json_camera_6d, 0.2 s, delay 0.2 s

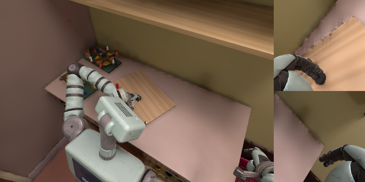R 377 254 533, 2 61 79, 54 -67 51, 81, tips 13 -10 103, 18 89 104, 3 90 105. L -18 81 973, 2 61 79, -59 65 -48, 61, tips 13 -3 104, 20 -76 106, 6 -76 105. Base. Camera 919, -3 -61 -79
{"right": {"position": [0.377, 0.254, 0.533], "rotation": [-0.845, -0.410, 0.344, 0.535, -0.675, 0.508], "gripper": 0.081, "thumb": [0.013, -0.010, 0.103], "index": [0.018, 0.089, 0.104], "middle": [0.003, 0.090, 0.105]}, "left": {"position": [-0.018, 0.081, 0.973], "rotation": [0.808, 0.455, -0.375, -0.589, 0.648, -0.483], "gripper": 0.061, "thumb": [0.013, -0.003, 0.104], "index": [0.020, -0.076, 0.106], "middle": [0.006, -0.076, 0.105]}, "base": [0.000, 0.000, 0.000]}

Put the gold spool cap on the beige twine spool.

{"right": {"position": [0.377, 0.254, 0.533], "rotation": [-0.845, -0.411, 0.343, 0.535, -0.675, 0.508], "gripper": 0.081, "thumb": [0.013, -0.010, 0.103], "index": [0.018, 0.089, 0.104], "middle": [0.003, 0.090, 0.105]}, "left": {"position": [0.045, 0.152, 0.936], "rotation": [0.848, 0.403, -0.345, -0.530, 0.680, -0.506], "gripper": 0.061, "thumb": [0.013, -0.003, 0.104], "index": [0.020, -0.075, 0.106], "middle": [0.005, -0.076, 0.105]}, "base": [0.000, 0.000, 0.000]}
